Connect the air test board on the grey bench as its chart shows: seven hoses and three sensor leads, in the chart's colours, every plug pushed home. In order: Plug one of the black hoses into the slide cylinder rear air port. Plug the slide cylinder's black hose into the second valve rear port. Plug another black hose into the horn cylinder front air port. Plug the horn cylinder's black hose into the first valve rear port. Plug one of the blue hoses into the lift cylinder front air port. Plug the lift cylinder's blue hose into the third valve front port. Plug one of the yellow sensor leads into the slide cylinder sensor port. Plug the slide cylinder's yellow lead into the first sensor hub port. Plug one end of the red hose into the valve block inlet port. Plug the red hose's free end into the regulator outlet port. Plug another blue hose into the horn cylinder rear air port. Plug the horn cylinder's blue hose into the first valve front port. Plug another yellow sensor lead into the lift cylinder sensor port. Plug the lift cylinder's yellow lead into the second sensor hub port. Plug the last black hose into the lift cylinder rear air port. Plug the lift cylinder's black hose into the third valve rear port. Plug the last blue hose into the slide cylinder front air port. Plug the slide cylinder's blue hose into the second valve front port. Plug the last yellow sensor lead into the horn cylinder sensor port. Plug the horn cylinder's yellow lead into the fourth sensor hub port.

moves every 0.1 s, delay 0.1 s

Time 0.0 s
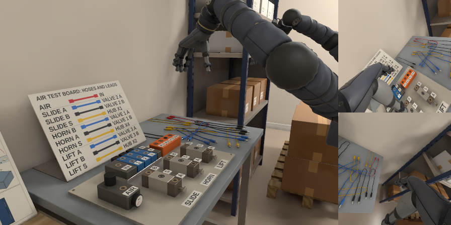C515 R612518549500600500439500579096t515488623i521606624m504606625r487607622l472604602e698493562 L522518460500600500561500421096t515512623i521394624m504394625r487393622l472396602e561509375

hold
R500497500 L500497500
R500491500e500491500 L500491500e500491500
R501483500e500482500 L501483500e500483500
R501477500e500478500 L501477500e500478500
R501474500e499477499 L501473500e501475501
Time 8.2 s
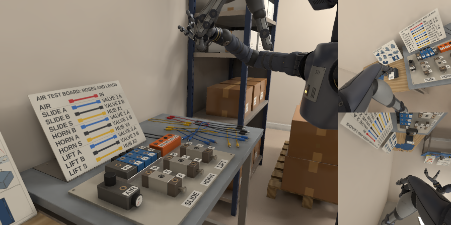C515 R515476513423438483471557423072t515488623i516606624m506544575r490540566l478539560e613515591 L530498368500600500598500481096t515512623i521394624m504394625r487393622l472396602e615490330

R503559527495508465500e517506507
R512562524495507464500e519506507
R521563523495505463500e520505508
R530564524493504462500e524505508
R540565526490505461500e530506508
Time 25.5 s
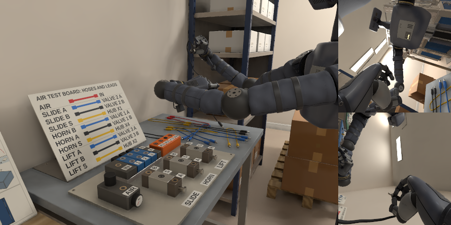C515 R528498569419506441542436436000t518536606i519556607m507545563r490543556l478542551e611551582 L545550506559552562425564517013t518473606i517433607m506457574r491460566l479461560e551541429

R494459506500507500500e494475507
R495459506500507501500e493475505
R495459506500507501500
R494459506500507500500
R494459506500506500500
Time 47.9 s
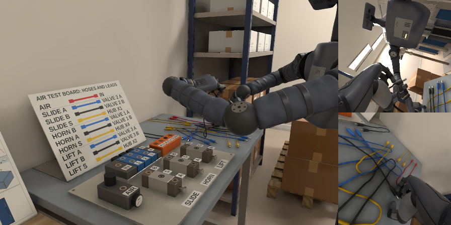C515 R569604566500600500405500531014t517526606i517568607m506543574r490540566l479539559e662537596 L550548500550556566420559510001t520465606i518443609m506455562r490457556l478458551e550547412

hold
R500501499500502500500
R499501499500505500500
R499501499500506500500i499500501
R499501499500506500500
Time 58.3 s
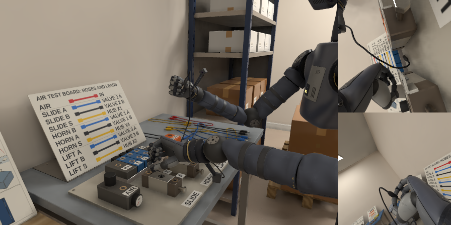C515 R514532469513494401411456491000t518536605i519556607m507545562r490543556l478542551e599582535 L483585417411541482524509403000t516460607i519448609m506457574r490460566l479461559e586556345

Lt501494497i501506496
Lt501498499i501502498m500500497r500500497
Lm500500497r500500497l500500497
Lm500500497
Lt501499499i500502499m500500497r500499498l500499499
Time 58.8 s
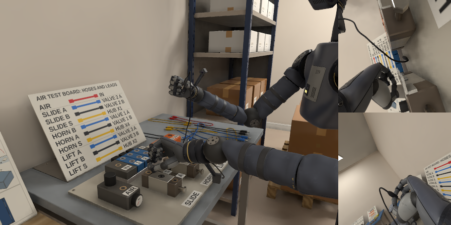C515 R514532469513494401411456491000t518536605i519556607m507545562r490543556l478542551e599582535 L483586417411541482524509403000t517460606i520449608m506456570r490460562l479461556e586556345

Ll500499500
Lm500499500
Lm500500501
hold
hold
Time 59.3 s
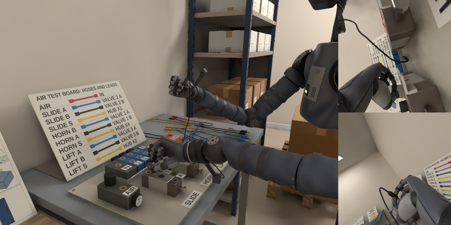C515 R514532469513494401411456491000t518536605i519556607m507545562r490543556l478542551e599582535 L483586417411541482524509403000t517460606i519449608m506456568r490459560l479460555e586556345

hold
R497485494e491490508 L503488500
R493470488e482480511 L505476501
R491461485 L506470501
R490458483 L506470501i501501499
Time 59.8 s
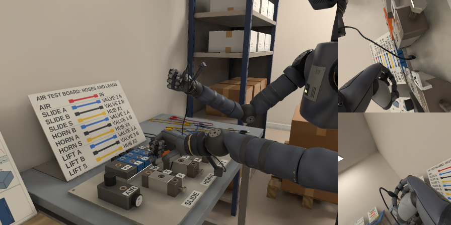C515 R512524465513494401411456491000t518536605i519556607m507545562r490543556l478542551e595577538 L485579417411541482524509403000t517460606i519449608m507457568r490459560l479460555e586553343

R490455483 L506472501t501502500i500497500m500500502r500500502l500500501
R490455483 L505475501t500509501i498489501l500500503
R490454482 L503485501t500512501i498485500m500500506
R490455483t503517492i505481485 Lt500511502i498487500r500500502l500500503
R490455484e479464495 Lt500506500m500500502
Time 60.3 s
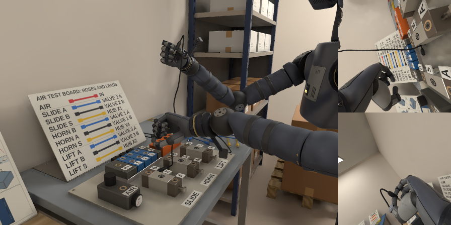C515 R506499456513494401411456491000t518536605i519556607m507545562r490543556l478542551e581561535 L487567417411541482524509403008t517470606i518437608m507457572r490459562l479460557e585545340

R492454486 Li500498500m500500501r500500502
R497453495 Lt500500499r500500502l500501501
R502455504 Li500501500
R508459514 Lr500500502
R513463521
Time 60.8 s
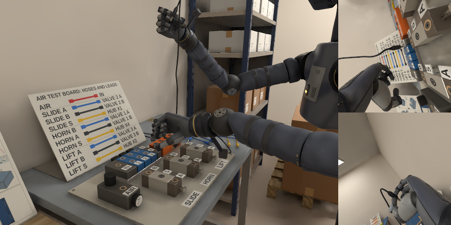C515 R504474453513494401411456491000t518536606i519556607m507545562r490543556l478542551e571542534 L487567417411541482524509403013t517473606i518433608m507457574r490459565l478461559e585545340

R516468528
R518472532e506485529
R520478537
R522484541
R524491544
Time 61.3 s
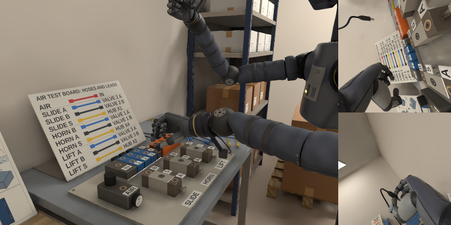C515 R514459470513494401411456491000t518536606i519556607m507545562r490543556l478542551e573533547 L487567417411541482524509403013t517473606i517433608m507457574r490459566l478461559e585545340

R525497547
R525500548
R525501548 L501498501500501500500
R525502548 L504491505498505500500
R525502547e524509526 L507483510496509501500
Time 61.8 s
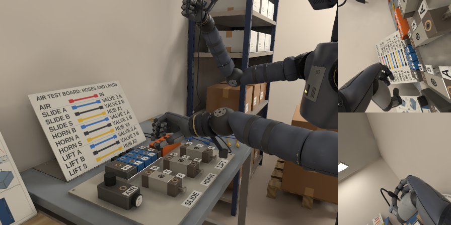C515 R528457496512494401410456492000t518535606i519556607m507545562r490543556l478542551e584537564 L487566418410541483522508403013t517473606i517433608m507457574r490459566l478461559e585545340

R525501548e524508524 L510477514494513501500
R525501549e524507522 L512474516493516501500
R524502548 L512473517493517501500
R524502547 L512473517493517501500
R524501548 L512475517493517501500
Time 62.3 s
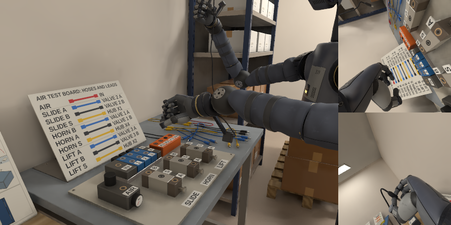C515 R542458522512494401411456492000t518535606i519556607m507545562r490543556l478542551e598541577 L493553427408538503495496400013t517473606i517433608m507457574r490459566l478461559e583532338

R524501547 L512477517493517501500
R523503545 L512480518493517501500
R522504541 L514484520493517501500
R520505537 L515489520493517501500
R518505534e519500510 L515492520493517501500
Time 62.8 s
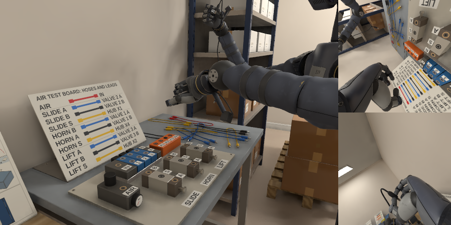C515 R555460547512494401411456492000t518535606i519556607m507545562r490543556l478542551e609543585 L501542438411538527464483408013t517473606i517433608m507457574r490459566l478461559e580524339

R516506530e516500508 L515494521493517501500
R515507527 L515494521493517501500
R514507525 L515495521492517501500
R514506523 L515495521492517501500
R513506522 L515494521493517501500
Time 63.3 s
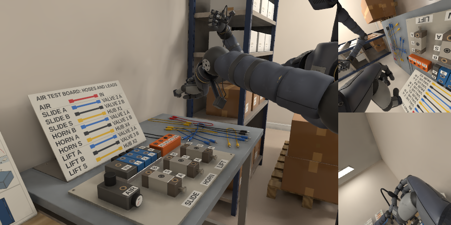C515 R564463562513494401411456491000t518535606i519556607m507545562r490543556l478542551e618544589 L510539450423541549437469428013t517473606i517433608m507457574r490459566l478461559e572523344

R512505519 L516494521493517501500
R507503511 L515495521493516501500e482493519
L514495522493516501500
R500500500 L514494522493517501500
L514494521493517501500
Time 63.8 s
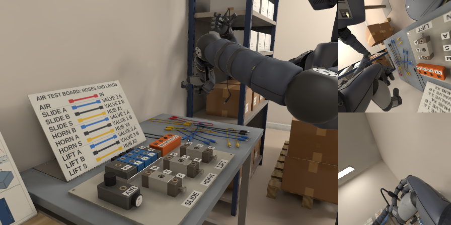C515 R568465569513494401411456491000t518535606i519556607m507545562r490543556l478542551e621544590 L519536463441547565419460456013t517473606i517433608m507457574r490459566l478461559e563520354

L515495521493516501500
L515494522493516501500
L515494523492517501500e484487529
L514494522493516501500
L512495519494514501500
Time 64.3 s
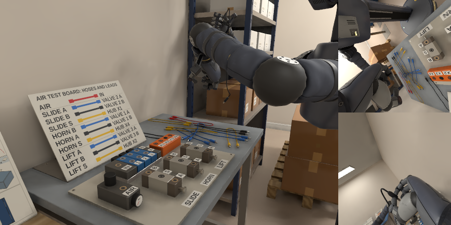C515 R568465569513494401411456491000t518535606i519556607m507545562r490543556l478542551e621544590 L528533475463556574412454490013t517473606i517433608m507457574r490459566l478461559e553516369

L510496514495511501500
L505498508497506501500
Rt502518491 L502499502
hold
hold
